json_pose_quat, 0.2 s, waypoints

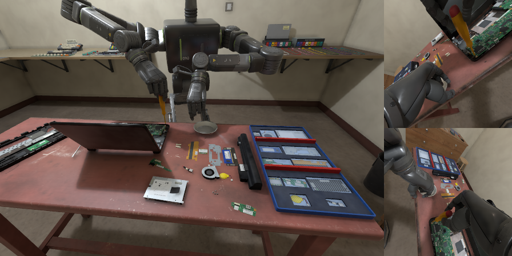R 466 -186 145, -5 10 -99, 80 60 2, 8, tips 15 30 124, 16 60 126, 7 45 63, -10 43 56, -22 41 51. L 450 -63 43, 0 0 -100, -94 33 0, 9, tips 15 -30 125, 15 -64 126, 6 -43 75, -10 -40 66, -21 -39 60. Base. Camera 1098 -165 399, -83 12 -54, 16 99 -2
{"right": {"position": [0.466, -0.186, 0.145], "rotation": [0.046, -0.444, -0.894, -0.032], "gripper": 0.008, "thumb": [0.015, 0.030, 0.124], "index": [0.016, 0.060, 0.126], "middle": [0.007, 0.045, 0.063], "ring": [-0.010, 0.043, 0.056], "little": [-0.022, 0.041, 0.051]}, "left": {"position": [0.450, -0.063, 0.043], "rotation": [0.001, 0.577, -0.816, 0.000], "gripper": 0.009, "thumb": [0.015, -0.030, 0.125], "index": [0.015, -0.064, 0.126], "middle": [0.006, -0.043, 0.075], "ring": [-0.010, -0.040, 0.066], "little": [-0.021, -0.039, 0.060]}, "base": [0.000, 0.000, 0.000]}

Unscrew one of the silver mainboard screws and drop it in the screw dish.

{"right": {"position": [0.465, -0.188, 0.146], "rotation": [0.042, -0.557, -0.829, -0.038], "gripper": 0.000, "thumb": [0.018, 0.040, 0.122], "index": [0.017, 0.050, 0.123]}, "left": {"thumb": [0.015, -0.029, 0.124], "middle": [0.006, -0.044, 0.074], "ring": [-0.010, -0.039, 0.066], "little": [-0.021, -0.039, 0.059]}}
